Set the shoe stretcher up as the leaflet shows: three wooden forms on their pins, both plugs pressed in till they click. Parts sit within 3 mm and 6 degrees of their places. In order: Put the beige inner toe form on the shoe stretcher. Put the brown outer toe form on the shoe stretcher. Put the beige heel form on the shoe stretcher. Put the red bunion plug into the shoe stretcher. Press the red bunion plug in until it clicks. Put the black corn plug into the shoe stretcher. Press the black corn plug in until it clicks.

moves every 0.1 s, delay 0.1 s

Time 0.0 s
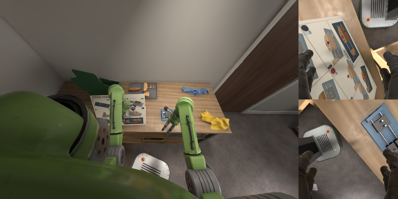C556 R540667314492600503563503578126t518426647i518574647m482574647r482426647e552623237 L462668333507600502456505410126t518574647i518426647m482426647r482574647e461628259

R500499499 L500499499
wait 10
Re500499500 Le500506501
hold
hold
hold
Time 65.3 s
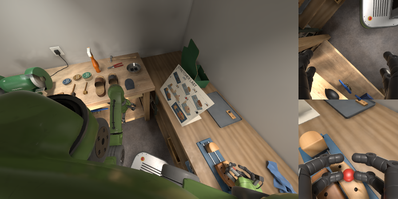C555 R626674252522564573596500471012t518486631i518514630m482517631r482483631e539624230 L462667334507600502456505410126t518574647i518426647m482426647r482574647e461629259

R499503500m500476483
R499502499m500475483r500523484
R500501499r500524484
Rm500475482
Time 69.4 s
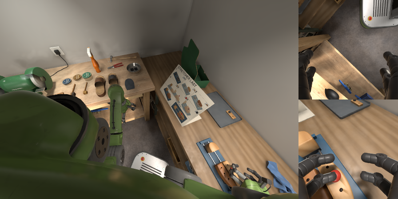C556 R633674250522564573596500471043t518470631i518529631m482529630r482471629e547625228 L462667334508600502456505410126t518574647i518426647m482426647r482574647e461629259

R499512499r500499502
R499513499r500499503
R499514499
Rr500499505
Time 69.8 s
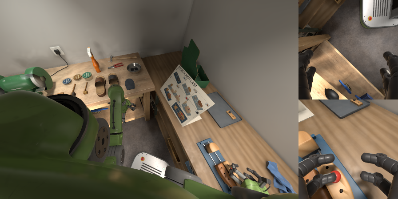C556 R634674250522564573595500470043t518470631i518529631m482529630r482471628e548626227 L462667333508600502456505410126t518574647i518426647m482426647r482574647e462629259

hold
Rr500499506
hold
Rr500499507
hold
R498512499t500503500i500497500m500498500r500501505
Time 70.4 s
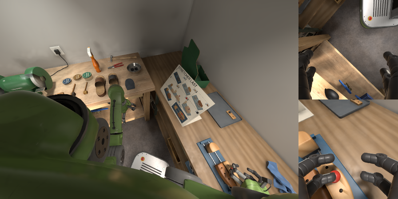C556 R634674250522565573595501470043t518470631i518529631m482529630r482470629e548626227 L462667333508600502456505410126t518574647i518426647m482426647r482574647e462629259

R498501499t500506500i500495500m500495501r500504503
R501489499i500495500m500495500r500504502
R514480501i500495500m500495500r500505500
R528477504501501498500t500502500i500496500m500496500r500506499
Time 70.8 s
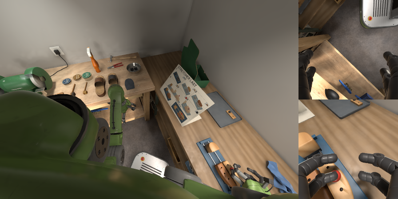C555 R634669250522565573596501471032t518476631i518524631m482524631r482474631e547624227 L461667334507600502456505410126t518574647i518426647m482426647r482574647e460629259

R538485509500502499500
R544492514500503499500t500500499i500499500m500499500r500501500
R544496522500503499500t500502498i500493497m500493497r500506497
R539498530499504500500t500501500i500499500m500499500r500501500
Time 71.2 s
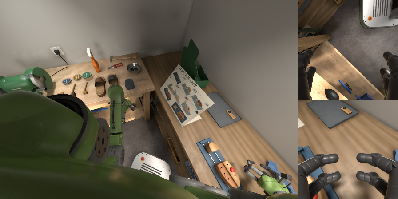C555 R651665255524564573595501468029t518477630i518522630m482522631r482478630e558625225 L462667334508600502456505410126t518574647i518426647m482426647r482574647e461629259

R528499539499505500500t500502500i500496499m500496499r500505499
R517500546499505499500t500500501i500503501m500503501r500498501
R508501549499505499500t500500501i500503501r500498501
R503502551500506500500m500503501r500497501
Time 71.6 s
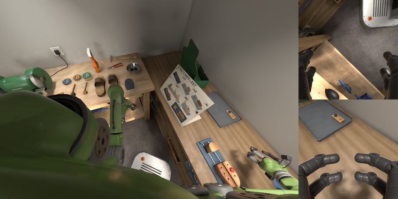C555 R662666276528566570592501462026t518478630i518520630m482520630r482480630e567625227 L461667334507600502456505410126t518574647i518426647m482426647r482574647e460629259

R500503551500506500500
R498504551499506499500
R497506551499507500500
R497507551500507500500
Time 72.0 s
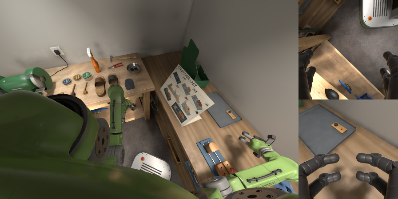C556 R662668298534567566589500454027t518478631i518522631m482521631r482479630e568626231 L462667334507600502456505410126t518574647i518426647m482426647r482574647e461629259

R499507551500507500500
R502509550499507500500
R507509549499507500500
R511510548500507500500
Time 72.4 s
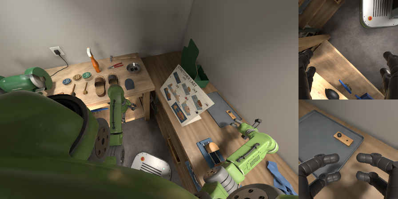C556 R664672320540568561583500445027t518478631i518522631m482521631r482479630e574625239 L462667333507600502456505410126t518574647i518426647m482426647r482574647e461629259

R514510547500506500500
R516511546499506500500
R516512543499506500500
R515513540500505500500
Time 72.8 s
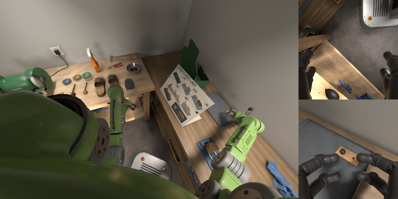C556 R671677340545569557578500438027t518478631i518522631m482521631r482479630e585621254 L461667333507600502456505410126t518574647i518426647m482426647r482574647e460629259

R513512532500505500500
R510510524500504500500
R504505513
R500501503
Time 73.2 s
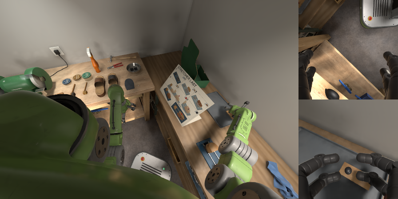C556 R675681351547569554575500434027t518478631i518522631m482521631r482479630e592616264 L461667333507600502456505410126t518574647i518426647m482426647r482574647e460629258

hold
hold
hold
hold
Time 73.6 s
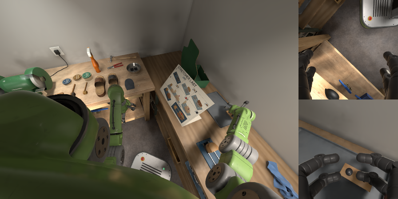C556 R675681351548569554575500434027t518478631i518522631m482521631r482479630e593616265 L461667333507600502456505410126t518574647i518426647m482426647r482574647e461629259

R503507503
R506514505
R504516503
R500515500
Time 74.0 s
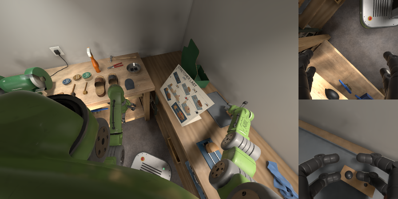C556 R677687353547569554575500434027t518478631i518522631m482521631r482479630e596614268 L461667333507600502456505410126t518574647i518426647m482426647r482574647e460629259

R499508499
R499501499
hold
Rt500504500i500497500m500497500r500503500
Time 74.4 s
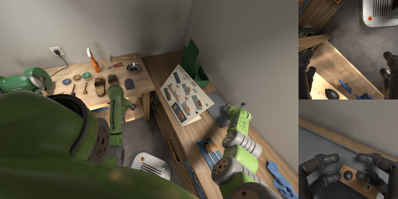C556 R677689353548569554575500434027t518478631i518522631m482521631r482479630e597614269 L461667333507600502456505410126t518574647i518426647m482426647r482574647e460629259

Rt500507500i500495500m500495500r500505500
Ri500495500m500495500
Ri500495500m500495500r500505500
Rt500502500i500495500m500495500r500505500
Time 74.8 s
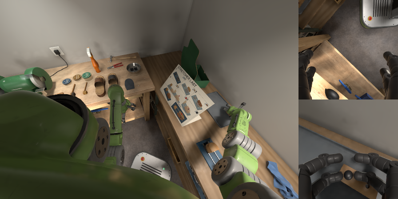C556 R677689353548569554575500434015t518485631i518516631m482516631r482484630e597614269 L461667333507600502456505410126t518574647i518426647m482426647r482574647e460629259

Rt500502500i500495500m500495500r500505500
Rt500503500i500495500m500495500r500505500
Rt500504500i500495500m500500499r500499500
Rt500504500i500495500m500500499r500500499
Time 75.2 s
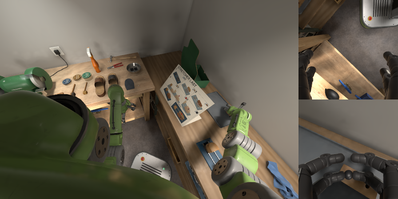C556 R677689353548569554575500434006t518488631i518510631m482514632r482486632e597614269 L461667333507600502456505410126t518574647i518426647m482426647r482574647e461629259

Rt500504500i500495500
Rt500504500i500495500
Rt500504500
Rt500502500i500499500
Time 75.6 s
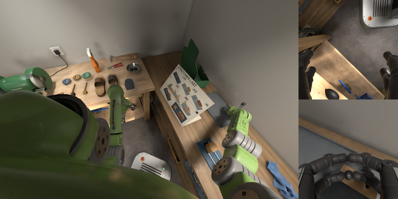C556 R677689353548569554575500434000t518493631i518506631m482514631r482485631e597614269 L461667333507600502456505410126t518574647i518426647m482426647r482574647e460629259

Rt500501498i500497497m500496498r500504498
hold
R499497499t500502498i500496497m500495498r500505498
R499494499t500502499i500496499
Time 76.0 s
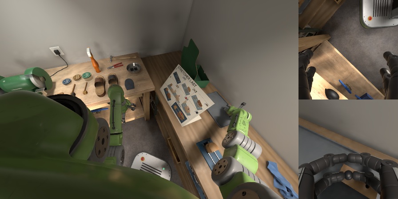C556 R677689353548569554575500434000t518492630i518505630m482514631r482486631e597614269 L461667333507600502456505410126t518574647i518426647m482426647r482574647e460629259

R499490499
R499487499
R499486500
R499488500
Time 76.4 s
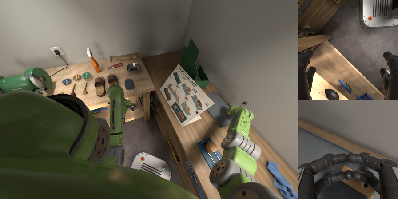C556 R677685353548569554575500434000t518492631i518505631m482514631r482486631e596614268 L461667333507600502456505410126t518574647i518426647m482426647r482574647e460629259

R499492499
Rt500501499i500497498
hold
hold
R497487495500499500500i500498498
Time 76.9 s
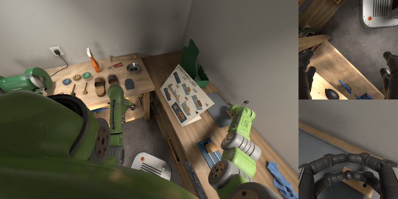C556 R677683353548569554575500434000t518492631i518505630m482514631r482486631e595614267 L461667333507600502456505410126t518574647i518426647m482426647r482574647e460629259

R494476489500497500500
R487473476500494500500e482511474
R480475464500492500500e476518465
R477479456500492500500e473517462
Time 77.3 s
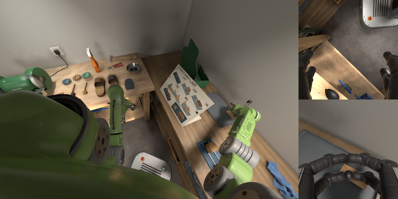C556 R673674345544570557579500438000t518492630i518505630m482514631r482486631e587619256 L461668333507600502456505410126t518574647i518426647m482426647r482574647e460629258

R477484454500492500500e473513464 Le500505502
R477488453500491500500e474510466
R478491452500490500500
R482491450500490501500
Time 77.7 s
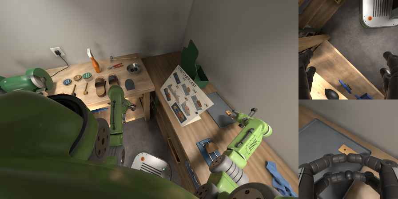C556 R663669326537569562586500449000t518492630i518505630m482514631r482486631e576625241 L461669333507600502456505410126t518574647i518426647m482426647r482574647e461631259

R485493448500490501500
R489494447500489500500
R492495447500489500500
R494496446500490501500
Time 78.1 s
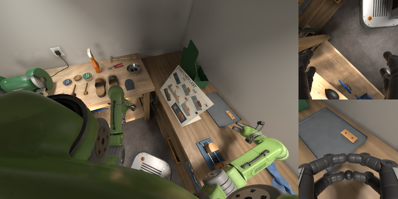C556 R658666307529569566592500460000t518492630i518505630m482514631r482486631e570626233 L462669333507600502456505410126t518574647i518426647m482426647r482574647e461631259

R495497446500491501500
R495499446499491501500
R493499445499491500500
R491500445500492500500
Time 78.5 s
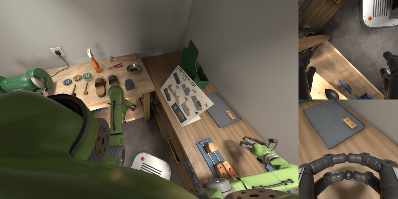C556 R655665281518570570597500475000t518492630i518505630m482514631r482486631e567625227 L462669334507600502456505410126t518574647i518426647m482426647r482574647e461631259

R489500447500492501500
R484501448500492501500
R480501450500493500500
R472502455499494500500
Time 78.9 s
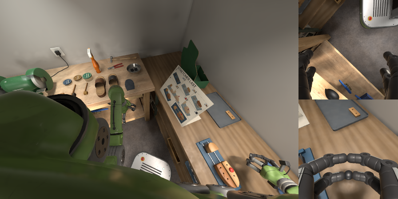C555 R650665258511569572599500486000t518492630i518505630m482514631r482486631e566623223 L461669334507600502456505410126t518574647i518426647m482426647r482574647e461631260

R464502460499494501500
R457503467500494501500
R453504474500494501500
R452505482499494501500
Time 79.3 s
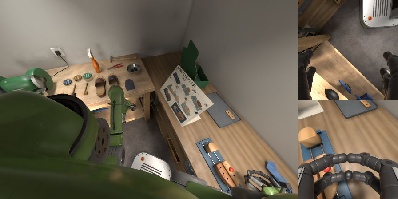C555 R636666244506569572600499492000t518492630i518505630m482514631r482486631e560622223 L461669334507600502456505410126t518574647i518426647m482426647r482574647e461631260

R454507488500495501500
R464511493500496501500t500501499
R477513497500497501500
R488509499
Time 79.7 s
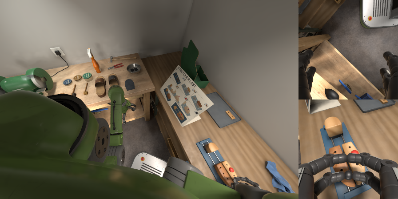C555 R617670237501570572600499499000t518492630i518505630m482514631r482486631e548620228 L462669334507600502456505410126t518574647i518426647m482426647r482574647e461631259

hold
hold
R500500500500499500500
R500500501
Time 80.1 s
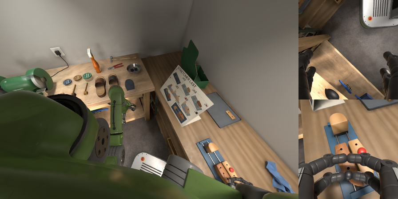C555 R615671237500570572600500500000t518492630i518505630m482514631r482486631e548620228 L462669334507600502456505410126t518574647i518426647m482426647r482574647e461631260

R499502504
R499505507e496508502
R499506509
R500505509500501500500
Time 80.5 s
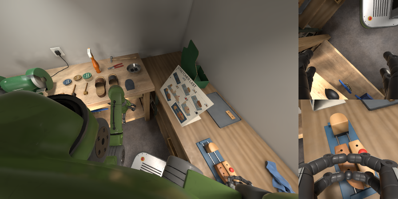C555 R615672239499570572600500501000t518492630i518505630m482514631r482486631e547621229 L462668334507600502456505410126t518574647i518426647m482426647r482574647e461631260

R500504506
R500504502
R500503500
R500503499
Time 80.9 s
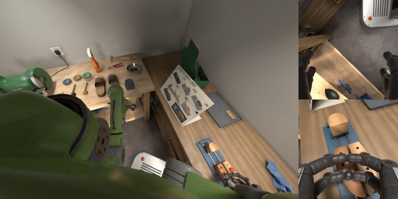C555 R615674242500570572600500500000t518492630i518505630m482514631r482486631e546622229 L462668334507600502456505410126t518574647i518426647m482426647r482574647e461630260

R499503499
R499503499
R500503500
R500503500
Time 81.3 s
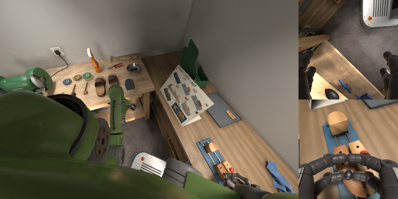C555 R615675242500570572600500500000t518492630i518505630m482514631r482486631e546623229 L462668334507600502456505410126t518574647i518426647m482426647r482574647e461630260

hold
hold
hold
R499501500
Ri500498499r500504498
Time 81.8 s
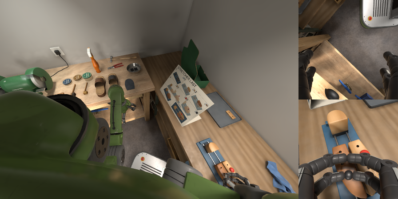C555 R615676242500570572600500500000t518492630i518505630m482514631r482486631e546623229 L462668334507600502456505410126t518574647i518426647m482426647r482574647e461630260

R500501499t500498500i500502500m500498499r500501499
Rt500491501i500511501m500504500r500496500
Rt500487502i500516501m500507500r500493500
Rt500490501m500508500r500493500
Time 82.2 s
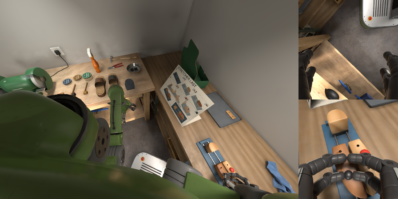C555 R615677242500570572600500500008t518486631i518511630m482515631r482484630e546623229 L462668334507600502456505410126t518574647i518426647m482426647r482574647e461630260

Rt500495499i500508500m500505500
hold
hold
hold
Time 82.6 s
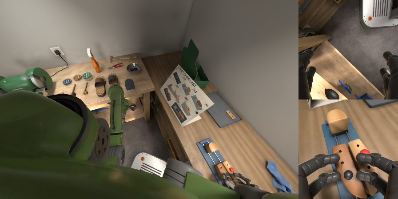C555 R615677242500570572600500500027t518479630i518521631m482522631r482478631e546623229 L462668334507600502456505410126t518574647i518426647m482426647r482574647e461630260

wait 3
R500495500
R499491500
R497491500
R494494500
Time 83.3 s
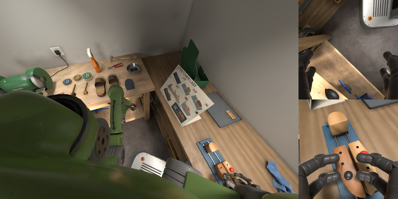C555 R615674242500570572600500500027t518479630i518521631m482522631r482478631e545622229 L462668334507600502456505410126t518574647i518426647m482426647r482574647e461630260

R492497499
R490499499
R491501499
R493503500
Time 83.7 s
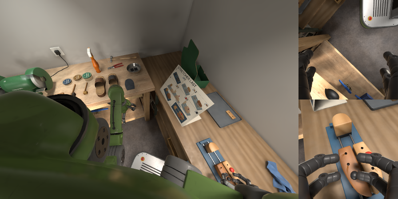C555 R611673242500570572600500500027t518479630i518521631m482522631r482478631e543621231 L462668334507600502456505410126t518574647i518426647m482426647r482574647e461630260

R496505500
R499506499
R500506499
R500508499
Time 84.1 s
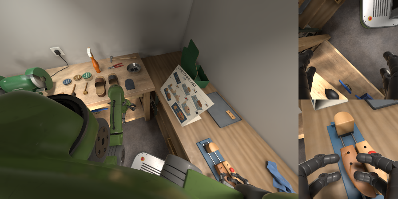C556 R610675242501570572600499500027t518479630i518521631m482521629r482478631e542621231 L462668333508600502456505410126t518574647i518426647m482426647r482574647e461630259

R499510499
R499511499m500502503
R498512499m500503504
R498513499m500504505
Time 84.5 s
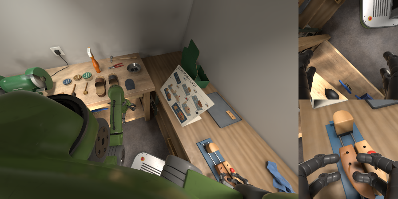C556 R612676241502570571600497500027t518479630i518521631m482519627r482478631e543622231 L462668333508600502456505410126t518574647i518426647m482426647r482574647e462631259

Rm500505506
R497512498m500506508
hold
Rm500507509
Rm500508510
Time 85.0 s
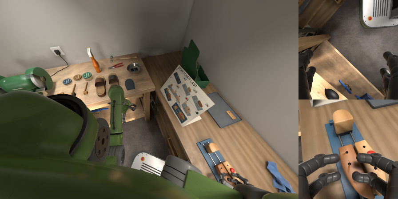C556 R612676241503571571600496500027t518479630i518521631m482518627r482478631e543622231 L462668333508600502456505410126t518574647i518426647m482426647r482574647e462631259

Rm500509510
R497511498t500497500i500503500m500514510r500497500
R497501499t500491501i500508500m500522509r500492500
R497489499t500488504i500513505m500532512r500487505
R500476500t500487509i500516512m500534514r500485512
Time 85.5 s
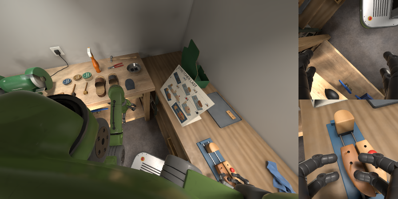C556 R611674241501571571600498500038t518473631i518526631m482527633r482473631e543621231 L462668333508600502456505410126t518574647i518426647m482426647r482574647e462630259

R501466501t500487513i500511512m500520510r500489512e501490500
R500466501i500508509m500499505r500492509e501492499 Le500501500
R499473500i500504504m500490502r500496504e502493499 Le500502500
R499484500m500490500e502496499
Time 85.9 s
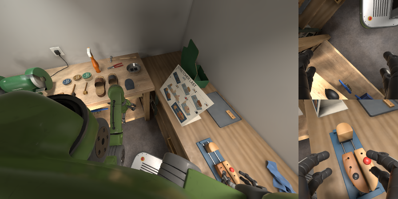C556 R610660242501570571600500500069t518458645i518542645m482548646r482458645e541616232 L462668333507600502456505410126t518574647i518426647m482426647r482574647e461631260

Re502499499
hold
R501501499
hold
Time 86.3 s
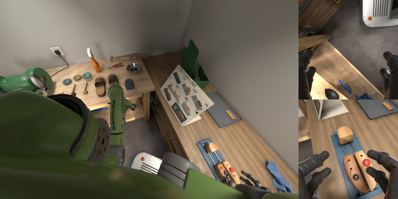C555 R610659242500570572600500500070t518457645i518543645m482543645r482457645e541616232 L462668334507600502456505410126t518574647i518426647m482426647r482574647e461631260

hold
hold
hold
hold
